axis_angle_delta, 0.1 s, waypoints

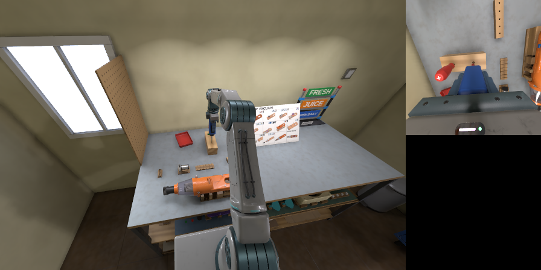R 700 -52 991, -1 -3 -100, -100 6 0, 42. Base. Head -10 40. Camera 8 136 1528, 75 -13 -65, -17 -99 0

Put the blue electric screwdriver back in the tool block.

position: 0.0 0.0 -1.0; gripper: 3.1
base: 0.0 0.0 0.0
head: -0.1 0.0
